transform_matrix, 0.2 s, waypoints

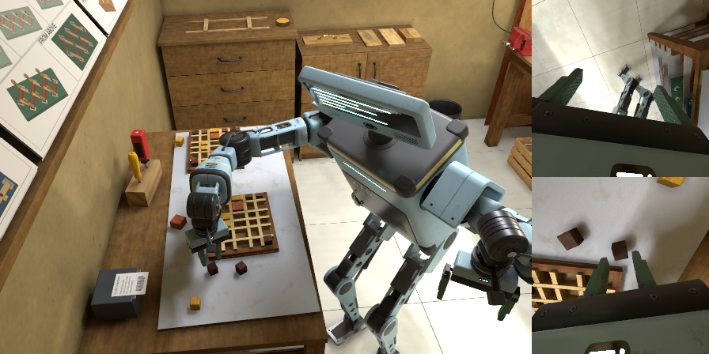R 620 -142 74, 1 0 -100, 99 -12 1, 36. L 299 440 249, 0 -1 -100, 47 -88 1, 110. Base. Camera 956 653 1057, -44 -64 -63, -81 58 -3
right matrix: 0.124 0.992 0.006 0.620 0.992 -0.124 -0.002 -0.142 -0.001 0.006 -1.000 0.074; gripper: 0.036
left matrix: 0.882 0.471 0.002 0.299 0.471 -0.882 -0.006 0.440 -0.001 0.006 -1.000 0.249; gripper: 0.110
base: 0.000 0.000 0.000

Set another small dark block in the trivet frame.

right matrix: 0.137 0.991 0.005 0.620 0.991 -0.137 -0.004 -0.142 -0.003 0.006 -1.000 0.062
left matrix: 0.886 0.464 0.003 0.299 0.464 -0.886 -0.007 0.440 0.000 0.008 -1.000 0.249
